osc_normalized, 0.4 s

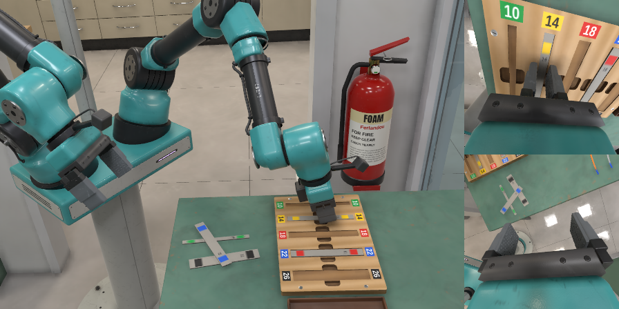R 540 -308 250, 56 23 -80, 46 -89 7, 94. L 746 85 26, 20 16 -97, 65 -76 1, 19. Camera 1181 -665 752, -58 61 -55, 75 66 -6

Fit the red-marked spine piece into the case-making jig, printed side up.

[0.000, 0.000, 0.000, 0.000, 0.000, 0.000, -1.00, 0.019, -0.021, 0.070, 0.000, 0.000, 0.000, 0.61]
